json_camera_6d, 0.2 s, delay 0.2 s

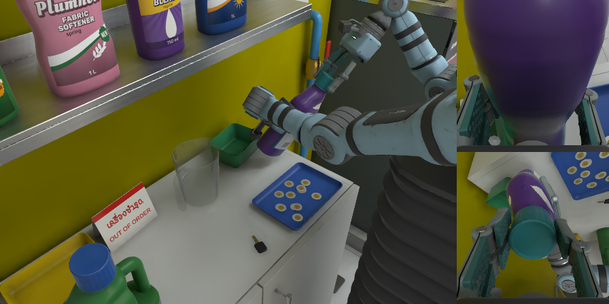R 264 -189 988, -57 72 39, 25 61 -75, 48. L 175 -74 1060, 45 17 88, 58 70 -43, 58. Camera 725, -4 -78 -62
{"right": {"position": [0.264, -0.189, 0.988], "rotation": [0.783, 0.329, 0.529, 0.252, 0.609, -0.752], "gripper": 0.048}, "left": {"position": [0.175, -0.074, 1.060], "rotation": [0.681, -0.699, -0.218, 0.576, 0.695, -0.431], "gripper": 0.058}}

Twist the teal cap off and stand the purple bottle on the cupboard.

{"right": {"position": [0.265, -0.190, 0.986], "rotation": [0.308, -0.256, 0.916, 0.764, 0.641, -0.078], "gripper": 0.039}, "left": {"position": [0.176, -0.075, 1.056], "rotation": [0.684, -0.697, -0.215, 0.564, 0.692, -0.450], "gripper": 0.048}}
